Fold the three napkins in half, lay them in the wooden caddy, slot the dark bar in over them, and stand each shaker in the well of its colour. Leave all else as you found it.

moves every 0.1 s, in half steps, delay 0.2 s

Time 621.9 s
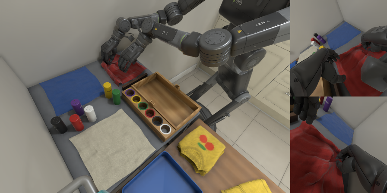C551 R462653435497600497424496435000t515549620i522559625m503558624r488554622l472556609e551597483 L490635410493599512580498560059t515491625i521416625m504416625r487415622l473413609e566571361

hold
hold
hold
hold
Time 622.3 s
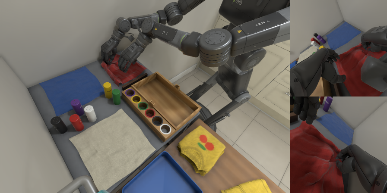C551 R462653435497600497424496435000t515549620i522559625m503558624r488554622l472556609e551597483 L490635410493599512580498560059t515491625i521416625m504416625r487415622l473413609e566571361

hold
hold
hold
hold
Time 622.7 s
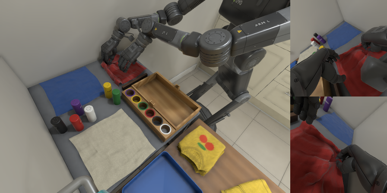C551 R462653435497600497424496435000t515549620i522559625m503558624r488554622l472556609e551597483 L490635410493599512580498560059t515491625i521416625m504416625r487415622l473413609e566571361

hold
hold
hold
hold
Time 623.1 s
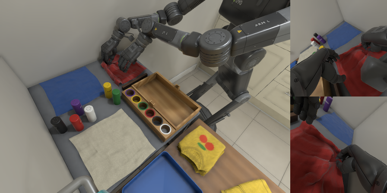C551 R462653435497600497424496435000t515549620i522559625m503558624r488554622l472556609e551597483 L490635410493599512580498560059t515491625i521416625m504416625r487415622l473413609e566571361

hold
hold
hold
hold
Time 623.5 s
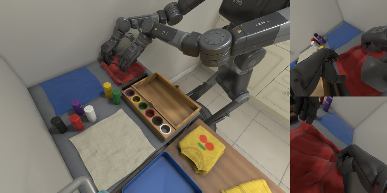C551 R462653435497600497424496435000t515549620i522559625m503558624r488554622l472556609e551597483 L490635410493599512580498560059t515491625i521416625m504416625r487415622l473413609e566571361

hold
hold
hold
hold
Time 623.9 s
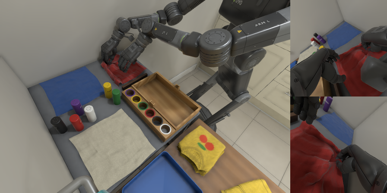C551 R462653435497600497424496435000t515549620i522559625m503558624r488554622l472556609e551597483 L490635410493599512580498560059t515491625i521416625m504416625r487415622l473413609e566571361

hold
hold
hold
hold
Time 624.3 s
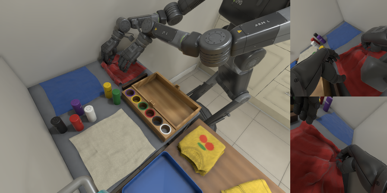C551 R462653435497600497424496435000t515549620i522559625m503558624r488554622l472556609e551597483 L490635410493599512580498560059t515491625i521416625m504416625r487415622l473413609e566571361

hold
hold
R504500500
R504498500499500502500
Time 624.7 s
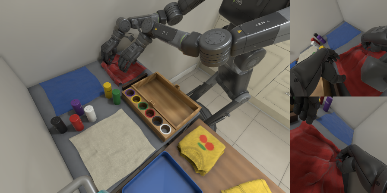C551 R462653435497600497424496435000t515549620i522559625m503558624r488554622l472556609e551597483 L490635410493599512580498560059t515491625i521416625m504416625r487415622l473413609e566571361

R504496500498500503500m501492497 L503498499
R504494500498500503500
R504494500497500505500 L503498499
R503492499497500505500 L503500499497498501500
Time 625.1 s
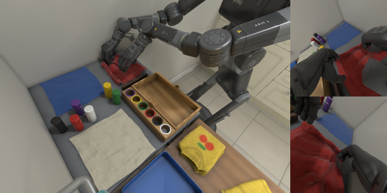C551 R462652435496600496424495435000t515549620i522559625m504558624r488554622l472556609e552597484 L490635410493599512580498560059t515491625i521416625m504416625r487415622l473413609e566571361

R503490499496500507500
R503488499494500506500 L503500499498498499500
R503490502493500507500 L501500498497498498500
R503490499493500507500 L502502501
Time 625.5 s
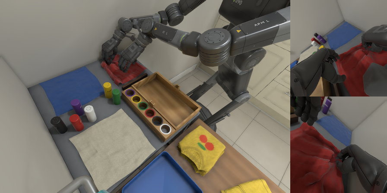C551 R462651435493600494424490435000t515549620i522559625m504558624r488554622l472556609e554598485 L490636410493599511580499560059t515491625i521416625m504416625r487415622l473413609e566571362

R504492500494500510500 L502504501496498500500
R504490500494500510500 L503504499496498500500
R504490500492500509500 L503504499496498500500
R504490500492500509500 L503506499497498498500
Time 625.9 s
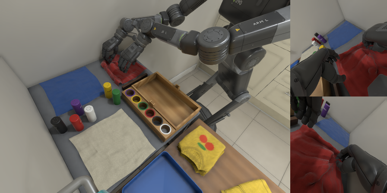C551 R462650435487599489425483436000t515549620i522559625m504558624r488554622l472556609e556600487 L490637410494600508579500561059t515491625i521416625m504416625r487415622l473413609e566571364

R504490500491500511500 L503510499497498498500
R507492504491500511500 L501512498497496498500
R506492502491500511500 L502516501496498500500
R506494502492500509500t504520489 L502518501494498498500
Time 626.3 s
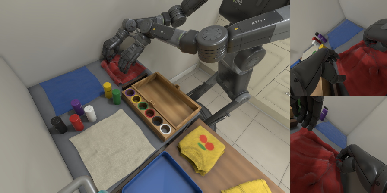C551 R463649436480597483427474437000t515549620i522559625m504557624r488554622l472556609e559602490 L490639410496600505578500563059t515491625i521416625m504416625r487415622l473413609e566572367

R506494502492500509500 L502518501495498497500
R506494502494500510500 L501516498497498498500
R506494502495500508500 L503516499497498498500
R506494502494500506500 L503516499496498500500
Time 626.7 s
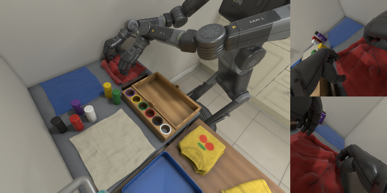C551 R463648436474594478428466439000t515549620i522559625m504557624r488554622l472556609e563604492 L490643410497600502577501564059t515491625i521416625m504416625r487415622l473413609e567573372

R504494500494500506500 L503512499496498500500
R504496500497500505500 L503508499
R503496499498500503500 L501504498498500499500
hold
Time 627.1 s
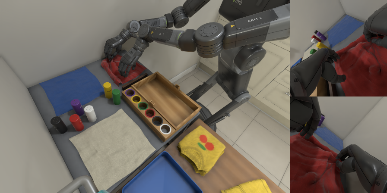C551 R464647436470592474430460440000t515549620i522559625m504557624r488554622l472556609e565605493 L490646410498600499576502565059t515491625i521416625m504416625r487415622l473413609e568574376

hold
hold
hold
hold
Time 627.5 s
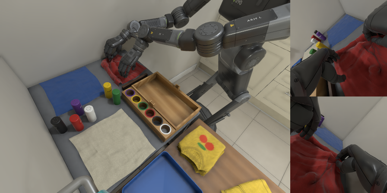C551 R464647436469591473430459441000t515549620i522559625m504557624r488554622l472556609e565605494 L490647410499600499576502565059t515491625i521416625m504416625r487415622l473413609e568574378

hold
hold
hold
hold
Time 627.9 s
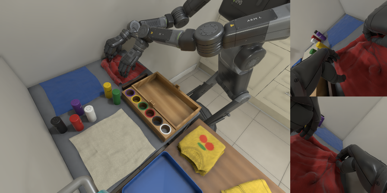C551 R464647436469591473430459441000t515549620i522559625m504557624r488554622l472556609e565605494 L490647410499600499576502565059t515491625i521416625m504416625r487415622l473413609e568574378

hold
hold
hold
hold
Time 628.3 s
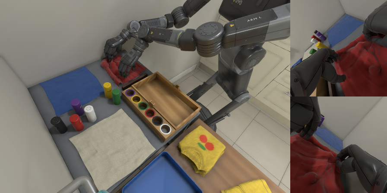C551 R464647436469591473430459441000t515549620i522559625m504557624r488554622l472556609e565605494 L490647410499600499576502565059t515491625i521416625m504416625r487415622l473413609e568574378

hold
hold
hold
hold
